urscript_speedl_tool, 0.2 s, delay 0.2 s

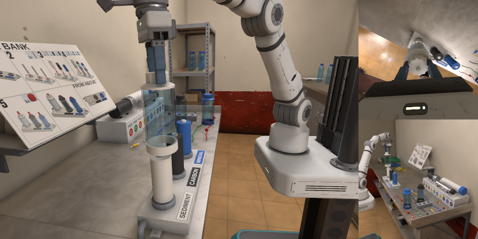R -50 45 459, 2 100 0, -35 0 94, 49. Base. Camera 413, -1 30 95, 100 3 0

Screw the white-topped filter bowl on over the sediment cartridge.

speedl(in_tool([0.018, 0.012, 0.055, 0.00, 0.00, 0.00]), a=5)
rq_move(165)
set_base([0.000, 0.000, 0.00])
